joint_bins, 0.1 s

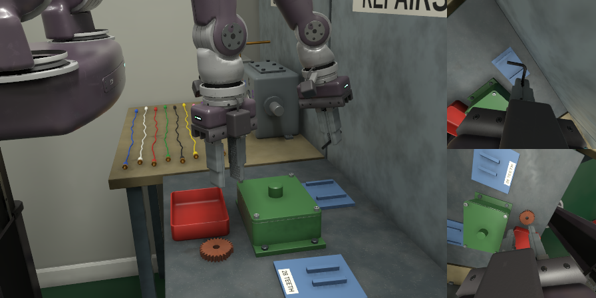R joints -25 17 53 103 -1 7 85, 309 -75 150, -1 0 -100, -86 -50 1, 30. L joints -11 49 29 70 0 20 56, 551 90 138, 20 -4 -98, 68 -71 17, 5. Torso joints 893. Base. Camera 239 -709 428, 10 93 -34, 99 -12 -6

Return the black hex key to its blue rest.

128 128 129 128 128 127 129 82 130 143 121 115 132 143 150 0 128 128 128 128
